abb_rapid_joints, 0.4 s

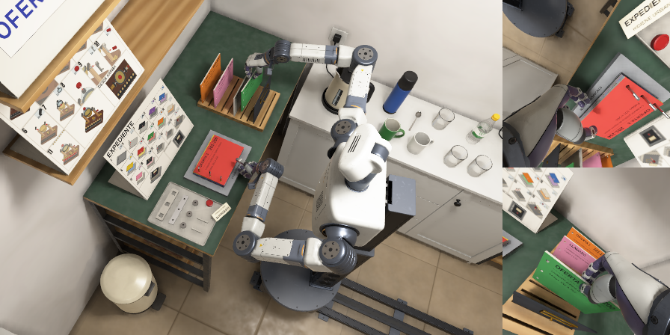R joints 58 100 -65 102 82 -46 20, 460 -578 216, 0 0 -100, 98 -21 0, 0, tips 15 40 123, 21 54 125, 5 53 125, -10 42 57, -22 40 52. L joints 52 -3 -90 97 22 -79 -110, 436 -207 75, 80 -52 -31, 31 -10 95, 50, tips 15 -20 125, 25 -84 126, 6 -86 128, -10 -40 66, -21 -39 59. Torso joints 776. Camera 397 645 1703, -1 -46 -89, -98 -17 10
T_ROB_R: MoveAbsJ [57.6,100.4,-65.4,101.6,82.2,-46.4,19.9], vmax, fine, tool0;
T_ROB_R: g_MoveTo 0.0;
T_ROB_R: Set_thumb [15.3,40.1,123.2];
T_ROB_R: Set_index [21.4,54.0,125.2];
T_ROB_R: Set_middle [5.4,52.7,124.7];
T_ROB_R: Set_ring [-9.8,41.9,56.6];
T_ROB_R: Set_little [-21.6,40.2,51.8];
T_ROB_L: MoveAbsJ [51.7,-2.7,-90.5,97.4,21.5,-78.5,-110.2], vmax, fine, tool0;
T_ROB_L: g_MoveTo 49.9;
T_ROB_L: Set_thumb [15.0,-20.2,124.5];
T_ROB_L: Set_index [24.6,-84.2,126.0];
T_ROB_L: Set_middle [6.4,-86.0,127.9];
T_ROB_L: Set_ring [-9.8,-40.1,65.8];
T_ROB_L: Set_little [-21.0,-38.6,59.2];
Set_torso [776.0];

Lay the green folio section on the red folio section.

T_ROB_R: MoveAbsJ [62.7,95.2,-49.7,101.6,84.5,-73.2,23.3], vmax, fine, tool0;
T_ROB_R: Set_thumb [20.6,79.0,100.2];
T_ROB_R: Set_index [19.1,32.5,113.9];
T_ROB_R: Set_middle [4.8,32.2,111.8];
T_ROB_R: Set_ring [-10.8,43.0,55.3];
T_ROB_R: Set_little [-21.7,41.6,51.3];
T_ROB_L: MoveAbsJ [54.1,4.6,-92.6,114.4,15.7,-81.5,-108.5], vmax, fine, tool0;
T_ROB_L: g_MoveTo 38.4;
T_ROB_L: Set_thumb [14.9,-20.3,124.5];
T_ROB_L: Set_index [23.5,-73.5,125.0];
T_ROB_L: Set_middle [6.4,-74.0,125.9];
T_ROB_L: Set_ring [-9.8,-40.2,66.0];
T_ROB_L: Set_little [-20.7,-38.6,59.2];
